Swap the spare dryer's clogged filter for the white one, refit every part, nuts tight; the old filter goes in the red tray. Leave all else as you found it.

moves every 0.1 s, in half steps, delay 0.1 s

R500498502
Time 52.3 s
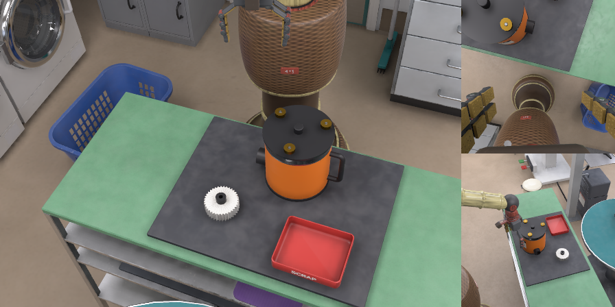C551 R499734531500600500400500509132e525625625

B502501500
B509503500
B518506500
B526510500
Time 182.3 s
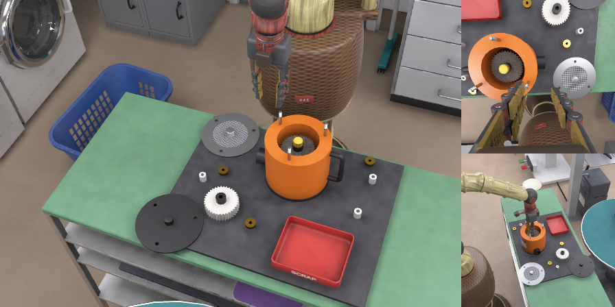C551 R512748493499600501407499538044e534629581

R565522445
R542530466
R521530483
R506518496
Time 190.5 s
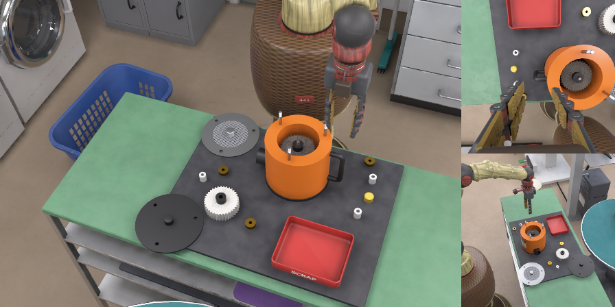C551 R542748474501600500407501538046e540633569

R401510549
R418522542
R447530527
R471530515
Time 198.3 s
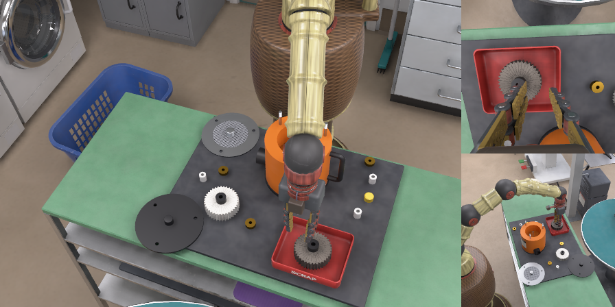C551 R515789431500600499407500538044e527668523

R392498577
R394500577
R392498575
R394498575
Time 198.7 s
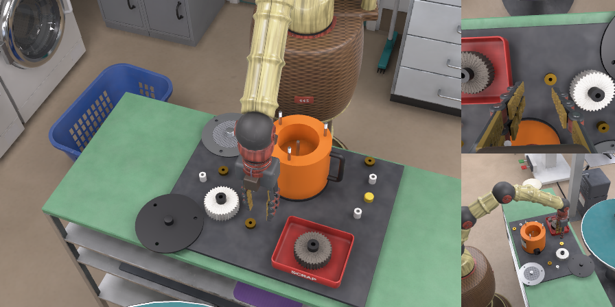C551 R492790446501600499407501538046e517662532

R405502569
R419506560
R444512541
R467514524
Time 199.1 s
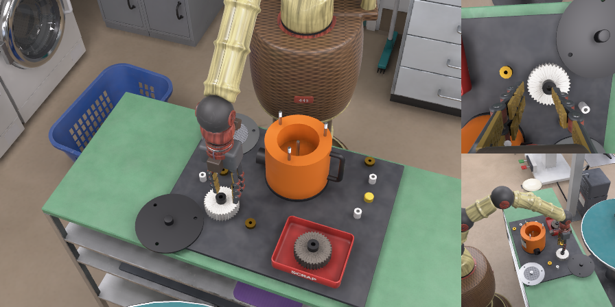C551 R474792459501600500407501538046e508660537

R487510511
hold
hold
hold
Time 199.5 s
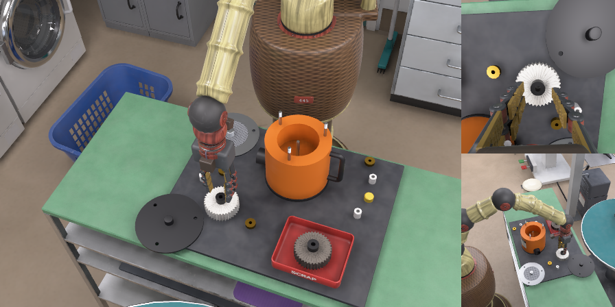C551 R473793460501600500407501538046e507661537

hold
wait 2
R504498502
hold
R504496502
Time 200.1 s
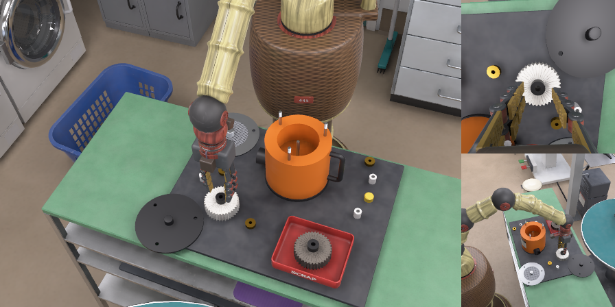C551 R473793460501600500407500538046e507661537

hold
hold
R500514502500500500491
R500528500
R500534500
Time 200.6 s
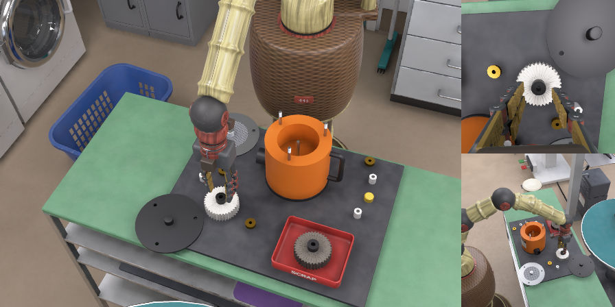C551 R473795460501600500407500538046e507663536

R500524498
R502514502
R502502504498500502469
hold
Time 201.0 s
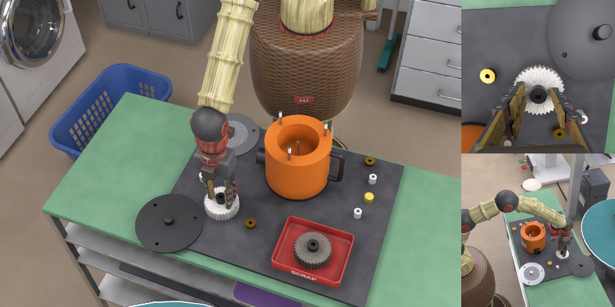C551 R473801459501600500407500538035e506665535

R502494502500500500500
hold
hold
hold
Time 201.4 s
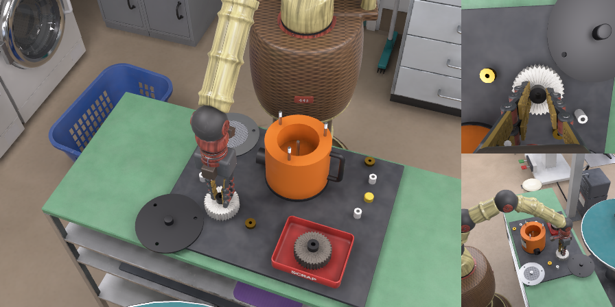C551 R473800459500600500407500538025e506665534

hold
hold
hold
R502468502
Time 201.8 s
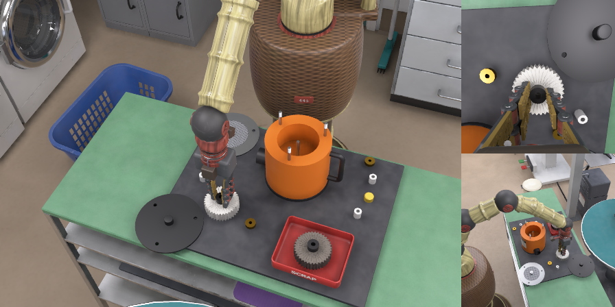C551 R473800459500600500407500538025e506665535

R502436502
R502404502
R504390504
R508378504
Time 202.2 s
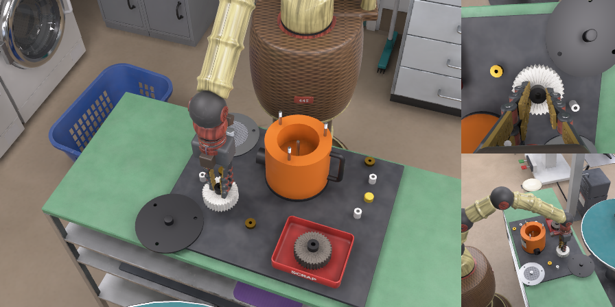C551 R473783459500600499407500538025e509656541

R512376507
R518374509
R525376511
R539382518
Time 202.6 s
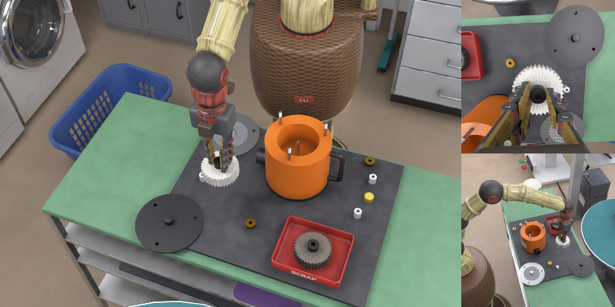C551 R477755461500600499407500538025e514645550

R555394527
R578424536
R600458547
R612484551
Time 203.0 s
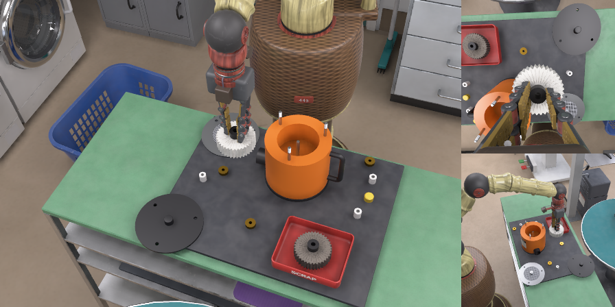C551 R491742468500600499407500538025e524636562

R616494552
R614500552
R610508551
R590526542
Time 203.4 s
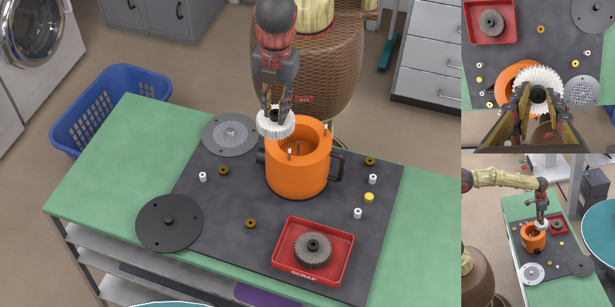C551 R515742479499600500407499538025e533631574

R565546531
R533566516
R508572504
R498566502
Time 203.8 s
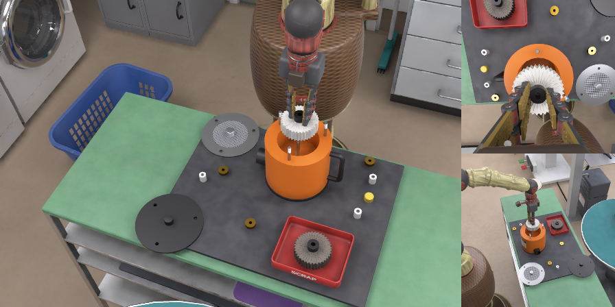C551 R524755482500600500407500538025e535632572

R498548502
R500524504
R500506506
hold
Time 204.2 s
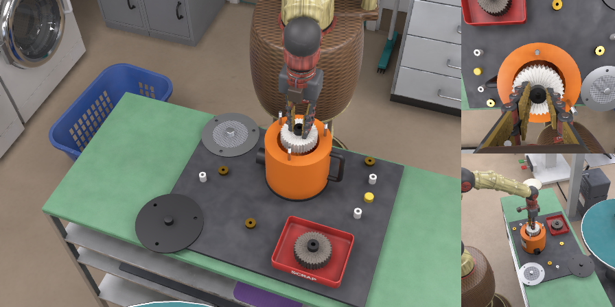C551 R524762482500600500407500538025e535634569

hold
hold
hold
R496496502
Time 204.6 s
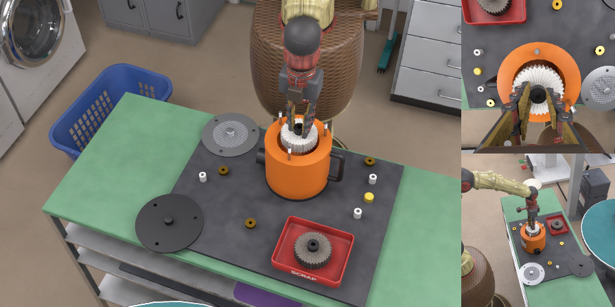C551 R524762482500600500407500538025e535634569

R496496502
R496496502
hold
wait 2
R498500504
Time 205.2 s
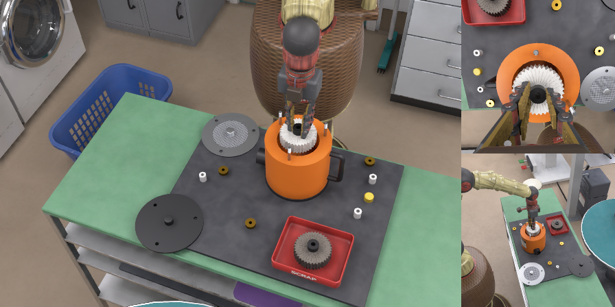C551 R524762482500600500407500538025e535634569

R498504504
R500508502
R500510502
R500510502
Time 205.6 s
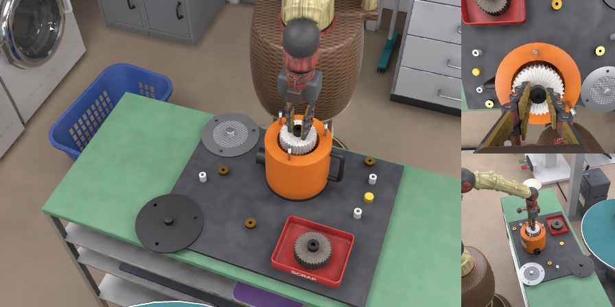C551 R524764482500600500407500538025e534635568

R498508504
R498508504
R498508504
R500508502
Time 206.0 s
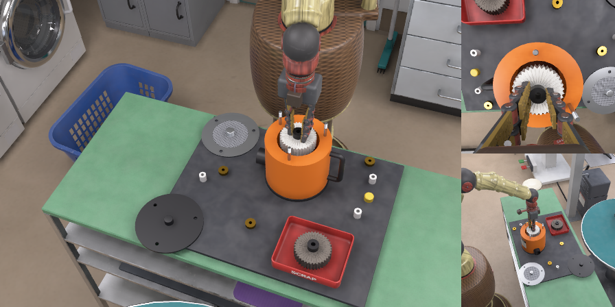C551 R524767483500600500407500538025e534635567

R500508502
R498508502
R498508502
R498508502
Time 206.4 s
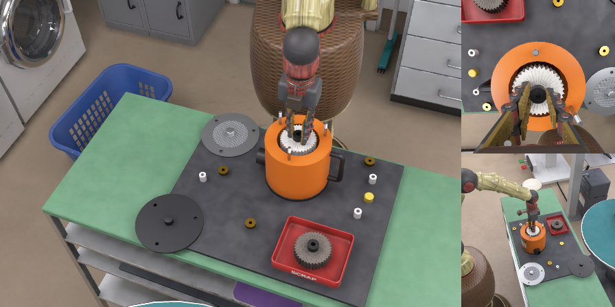C551 R524769482500600500407500538025e534636566

R498508502
R498508502
R500508502
R500508502
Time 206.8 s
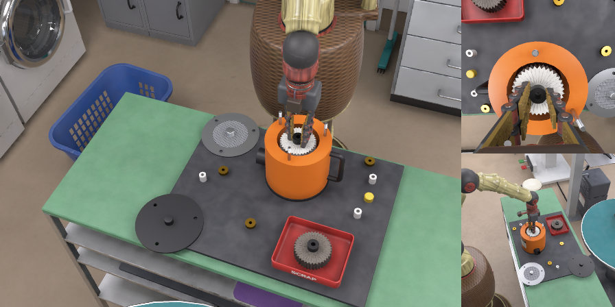C551 R524772482500600500407500538025e534637564

R498508502
R498508502
R498508502
R498510502
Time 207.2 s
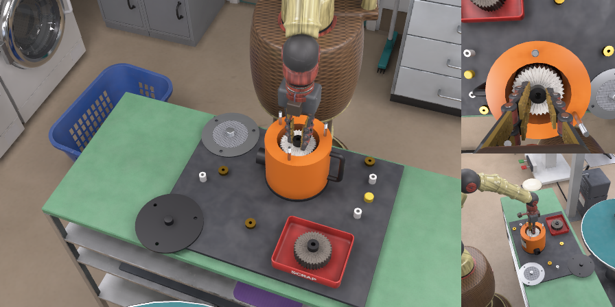C551 R524774482500600500407500538025e534638563

R498510502
R498508502
R498508502
R498508502
